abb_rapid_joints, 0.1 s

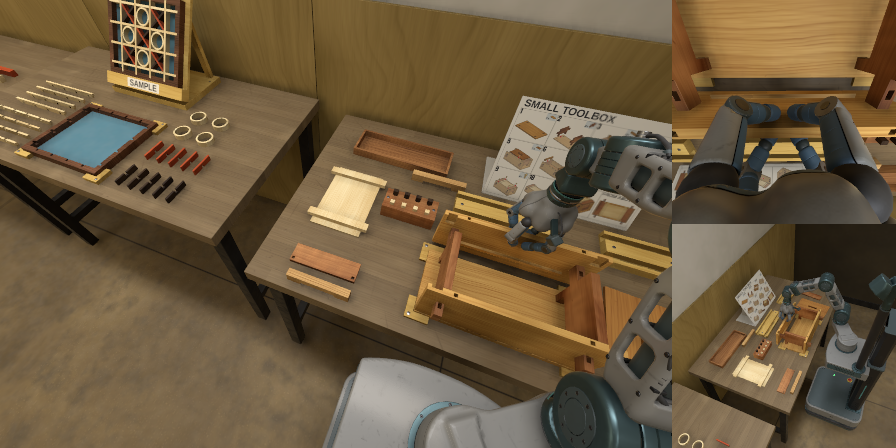R joints 57 -64 25 99 -1 55 -37, 553 -83 926, 2 1 -100, 71 71 2, 21, tips 0 -19 155, 19 0 156, 0 20 156, -20 0 156. Torso joints 582. Base. Head 22 54. Camera 9 190 1544, 54 22 -81, 37 -93 0
MoveAbsJ [56.5,-63.8,24.7,99.0,-1.1,55.4,-36.7], vmax, fine, tool0;
g_MoveTo 20.7;
Set_thumb [0.0,-19.4,155.2];
Set_index [19.4,0.0,155.9];
Set_middle [0.0,20.3,155.9];
Set_ring [-20.3,0.0,155.6];
Set_torso [581.5];
Set_base [0.0,0.0,0.0];
Set_head [22.0,54.0];

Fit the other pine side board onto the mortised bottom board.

MoveAbsJ [57.1,-64.5,23.7,100.3,-1.1,55.0,-36.6], vmax, fine, tool0;
g_MoveTo 5.9;
Set_thumb [0.0,0.6,143.3];
Set_index [-14.1,0.0,132.1];
Set_middle [0.0,-14.6,131.0];
Set_ring [13.4,0.0,132.6];
Set_base [0.1,0.0,0.0];
